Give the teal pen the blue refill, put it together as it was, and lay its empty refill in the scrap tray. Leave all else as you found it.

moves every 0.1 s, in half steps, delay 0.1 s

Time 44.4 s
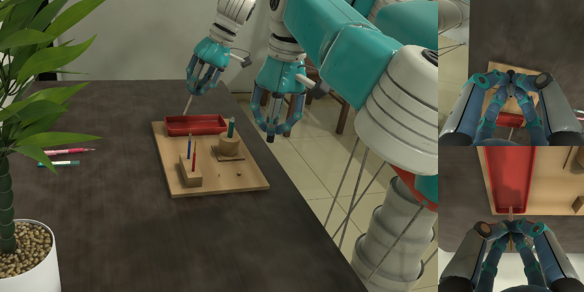C531 R496600474462592490456473415002t500492623i508500623m500508624r492500624e545535543 L531584404500600500473500404007t500511622i511500622m500490623r490500623e550538334

R503510500494500520500 Lt499488493i483502490m497518489r519502487
R503502500497500511500 Lt499488493i483502490m497518489r519502488
Lt499488493i483502490m497518489r519502488
Lt499488493i483502490m497518489r519502488
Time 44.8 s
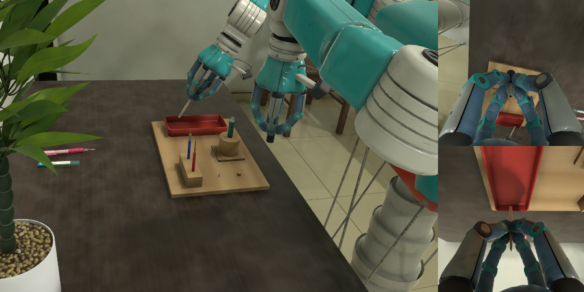C531 R496603474451586487460464416002t500492623i508500623m500508624r492500624e546538547 L531584404500600500473500404007t500510622i511500622m500490623r490500623e550538334

Lt499488493i483502490m497518489r519502488
R501508499 Lt499488493i483502490m497518489r519502488
R500524497 Lt499488493i483502490m497518489r519502488
R500534497e492516491 Lt499488493i483502490m497518489r519502488
R503532500e494510494 Lt499488493i483502490m497518489r519502488
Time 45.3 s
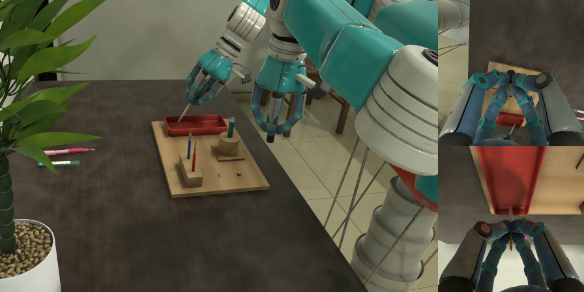C531 R496607474452587487459465416002t500492623i508500623m500508624r492500624e546540546 L531584404500600500473500404007t500510622i511500622m500490623r490500623e550538334

R510524502e499510501 Lt499488493i483502490m497518489r519502488
R521522505e501516507 Lt499488493i483502490m497518489r519502488
R525522506 Lt499488493i483502490m497518489r519502488
R525526506 Li483502490m497518489r519502488
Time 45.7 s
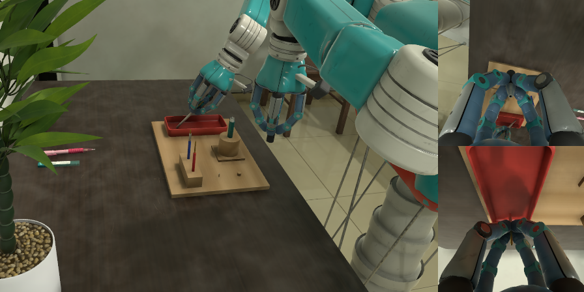C531 R498613474451586487459464416002t500492623i508500623m500508624r492500624e545543546 L531583404500600500473500404007t500510622i511500622m500490623r490500623e550538334

R523530506 Li483502490m497518489r519502488
R520532506 Li483502490m497518489r519502488
R514526503 Li483502490m497518489r519502488
Li483502490m497518489r519502488
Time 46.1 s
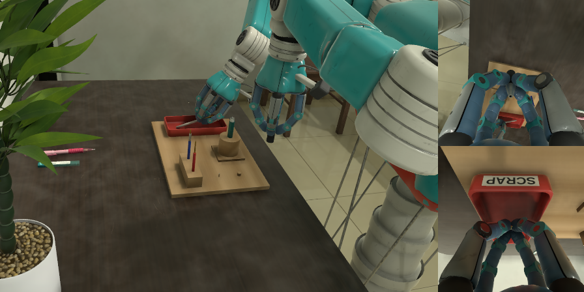C531 R502619476451586487459464416003t500491624i509500624m500508624r492500624e546547548 L531584404500600500473500404007t500510622i511500622m500490623r490500623e550538334

R503500500 Li483502490m497518489r519502489
Ri493499497r505499497 Li483503490m497518489r519502489
Ri493499497m500494497r505499497 Li483503490m497518489r519502488
Rt500503499i497499499m500497499r503499499 Li483503490m497518489r519502488
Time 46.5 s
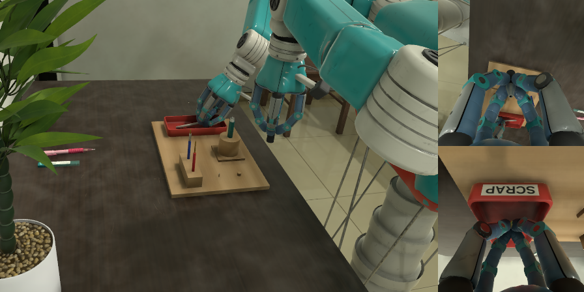C531 R503620476451586487459464416003t500491624i509500624m500507624r492500623e546548548 L531584404500600500473500404007t500511622i511500622m500490623r490500623e550538334

R500496500t500499500i500500499m500501500r500500501 Li483503490m497518489r519503488
R500494500t500498500i502500500m500502500r498500501 Li483503490m497518489r519503488
Rt500497500i503500500m500503500r497500500 Li483503490m497518489r519503488
R503492500t500496500i504500500m500504500r495500500 Lt499487493i483503490m497518489r519503488
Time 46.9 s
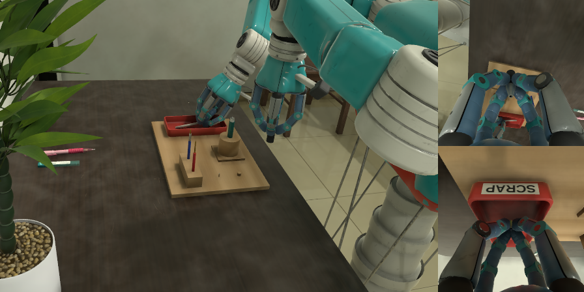C531 R503620476452586487459464416005t500489624i510500624m500509624r492500624e546548548 L531584404500600500473500404007t500510622i511500622m500490623r490500623e550538334

R503490500i504500500m500506500r495500500 Lt499487493i483503490m497518489r519503488
R501484499t500498499i502500499m500504499r496500499 Li483503490m497518489r519503488
R500476500 Lt499487492i483503490m497518488r519503487
R500466500501500496500 Lt499487492i483503490m497518488r519503487
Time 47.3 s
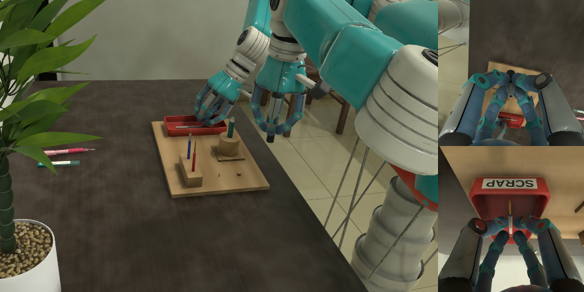C531 R503618475452586487459464416013t500486624i514500624m500513623r487500623e546547548 L531584404500600500473500404007t500510623i511500622m500490623r490500623e550538334

R500454500504500487500 Lt499487492i483503490m497518489r519503488
R499438490505500482500t500501500 Lt499488492i483503490m497518489r519503488
R496418473505500482500e492446472 Li483503490m497518489r519503488
R491414447505500482500e480446444 Li483503490m497518489r519503488
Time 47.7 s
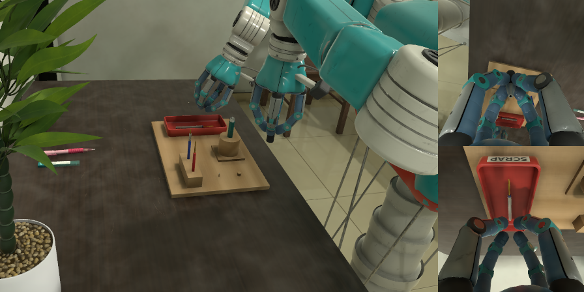C531 R503607474460591489456471415014t500486623i514500623m500514623r486500623e546540547 L531584404500600500473500404007t500510622i511500622m500490623r490500623e550538334

R486422419506500480500 Li483503490m497518489r518503488
R484440399505500479500 Li483503490m497518489r518503488
R482458389503500480500 Li483503490m497518489r519503488
R482476389505500482500 Li483503490m497518489r519503488
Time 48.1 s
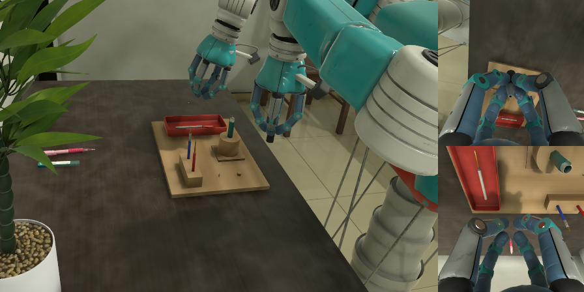C531 R500593456474596493453481414013t500487623i514500623m500514623r486500623e540532530 L531584404500600500473500404007t500510622i511500622m500490623r490500622e550538334

R482490389505500482500 Li483503490m497518489r519503488
R484502405505500482500 Li483503490m497518489r519503488
R489510430506500483500 Li483503490m497518489r519503488
R494514459506500483500 Li483503490m497518489r519503488
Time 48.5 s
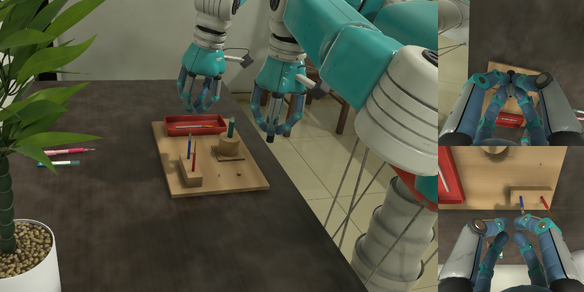C531 R497592434488599497451492413013t500487623i514500623m500514623r486500623e535535504 L531584404500600500473500404007t500510622i511500622m500490623r490500622e550538334

R496512482505500482500 Li483503490m497518489r519503488
R499508496503500486500 Li483503490m497518489r519503488
R500502500500500494500 Li483503490m497518489r519503488
Lt499488493i483503490m497518489r519503488
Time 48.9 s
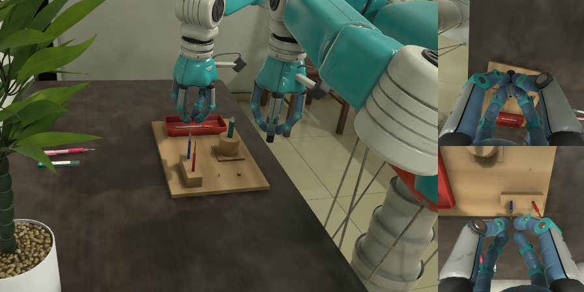C531 R496595431500600500451500413013t500487623i514500623m500514623r486500623e535539492 L531584404500600500473500404007t500510622i511500622m500490623r490500622e550538334

Lt499488493i483503490m497518489r519503488
Lt499488493i483503490m497518489r519503488
Li483503490m498518489r519503488
R503500500 Li483503490m498518489r519503488
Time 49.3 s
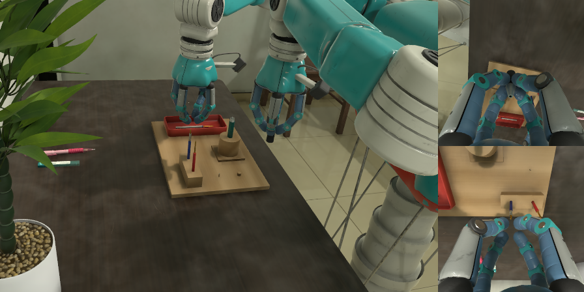C531 R496595431500600500451500413013t500487623i514500623m500514623r486500623e535540492 L531584404500600500473500404007t500510622i511500622m500490623r490500622e550538334

R503520500e497506497 Li483503490m498518489r519503488
R501542501e496516496 Li483503490m498518489r519503488
R501556501 Li483503490m498518489r519503488
R501558501 Li483503490m498518489r519503488
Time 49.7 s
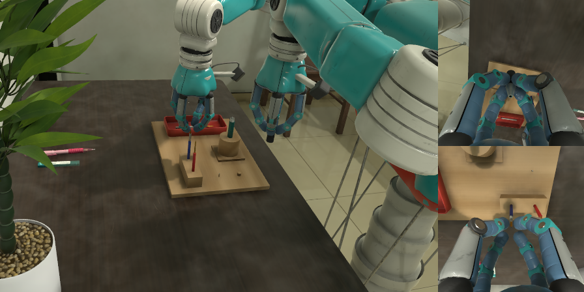C531 R496601431500600500451500413013t500487623i514500623m500514623r486500623e535541492 L531583404500600500473500404007t500510622i511500622m500490623r490500622e550538334

R503542500 Li483503490m498518490r519503489
R501520499 Li483503490m498518490r519503489
R501506499 Li483503490m498518489r519503488
Lt499488493i483503490m498518489r519503488
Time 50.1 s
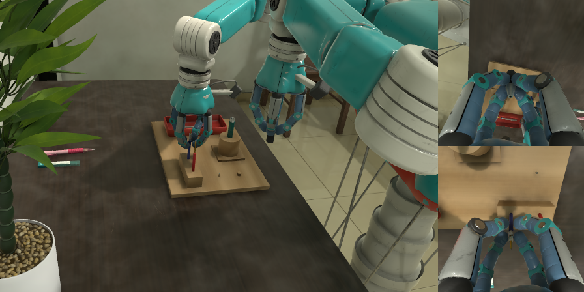C531 R496609431500600500451500413013t500487623i514500623m500514623r486500623e534546492 L531584404500600500473500404007t500510622i511500622m500490623r490500623e550538334

Lt499488493i483503490m498518489r519503488
Lt499488493i483503490m498518489r519503488
R501496501t500505500i496500500m500496500r503500500 Lt499488493i483503490m498518489r519503488
Ri495500500m500495500r504500500 Lt499488493i483503490m498518489r519503488
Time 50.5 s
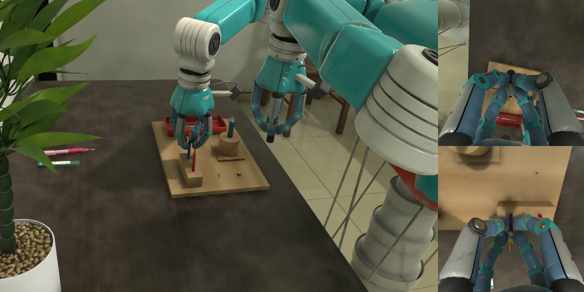C531 R496609431500600500451500413013t500487623i514500623m500514623r486500623e534547492 L531584404500600500473500404007t500510622i511500622m500490623r490500623e550538334

R501494501t500506500 Lt499488493i483503490m498518489r519503488
Rt500506500i495500500m500495500r505500500 Lt499488493i483503490m498518489r519503488
R501492499t500505500i495500500m500495500r505500500 Lt499488493i483503490m498518489r519503488
Rt500501499i494500499m500499499r505500500 Lt499488493i483503490m498518489r519503488
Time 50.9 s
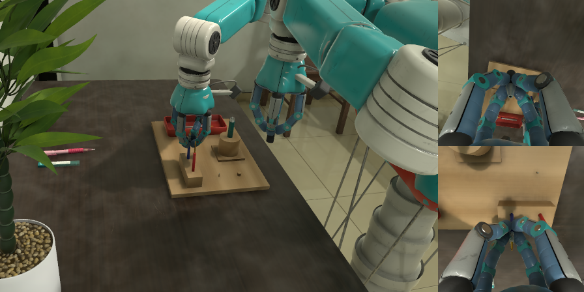C531 R496609431500600500451500413003t500493624i509500624m500510624r490500623e534546492 L531584404500600500473500404007t500510622i511500622m500490623r490500623e550538334

R503492500i499500499r506500500 Lt499488493i483503490m498518489r519503488
R503484500t500505497i495500497m500493497r504500498 Lt499488493i483503490m498518489r519503488
R501474501t500510496i489500494m500487494r510500494 Lt499488493i483503490m498518489r519503488
R500458500t500513494i483500490m500482491r515500490 Lt499488493i483503490m498518489r519503488
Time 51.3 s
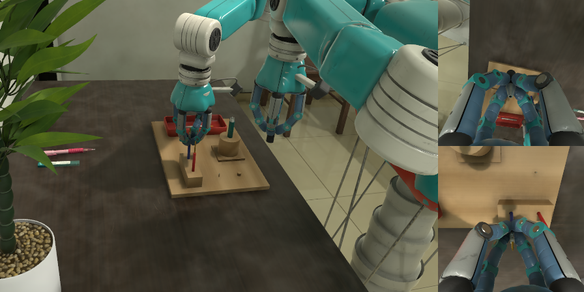C531 R496607431500600500451500413002t500494623i508500624m500510624r492500624e534546492 L531584404500600500473500404007t500510622i511500622m500490623r490500623e550538334

R504444501t500510495i486500492m500485492r512500492 Lt499488493i483503490m498518489r519503488
R514430509i487500493 Li483503490m498518489r519503488
R526422519i488500493m500484491e502450528 Li483503490m498518489r519503488
R542424535e505444551 Li483503490m498518489r519503488
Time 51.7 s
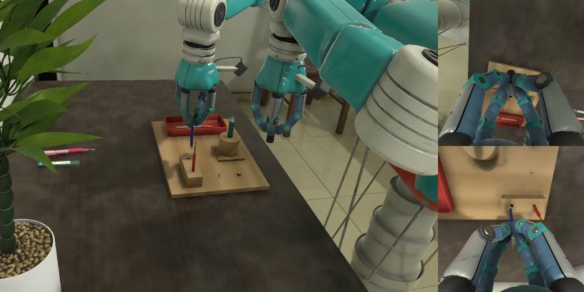C531 R498595432500600500451500413001t500496623i507500623m500510624r493500623e535540494 L531584404500600500473500404007t500510622i511500622m500490623r490500623e550538334

R557438545 Li483503490m498518489r519503488
R568454554i487501492m500483490 Li483503490m497518489r519503488
R571468557t500510494i486501491m500481489r514501491 Li483503490m497518489r519503488
R560482548t500511493i484501490m500480487r516500490 Li483503490m497518489r519503488
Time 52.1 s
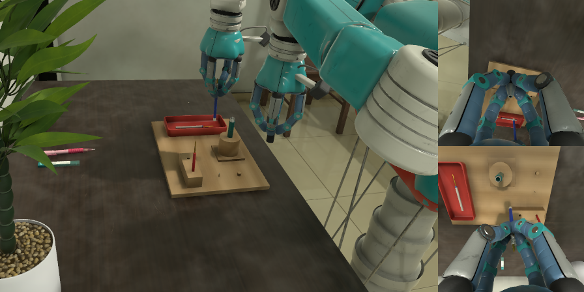C531 R510583442499600500451499413001t500495624i506500623m500509624r492500623e536530508 L531584404500600500473500404007t500510622i511500622m500490623r490500623e550538334

R545496535t500512493i484501490m500479487 Li483503490m497518489r519503488
R528506520i484501491m500480488 Li483503490m497518489r519503488
R514508509i485501491 Li483503490m497518489r519503488
R504504501501500499500i484501490 Li483503490m497518489r519503488
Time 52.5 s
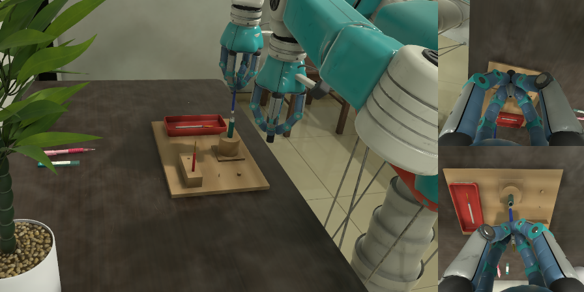C531 R518583449499600500451499413000t500496623i506500623m500509624r493500623e538528519 L531584404500600500473500404007t500510622i511500622m500490623r490500623e550538334

Li483503490m497518489r519503488
Li483503490m497518489r519503488
R503498500i484501489 Li483503490m497518489r519503488
Ri484501489 Li483503490m497518489r519503488
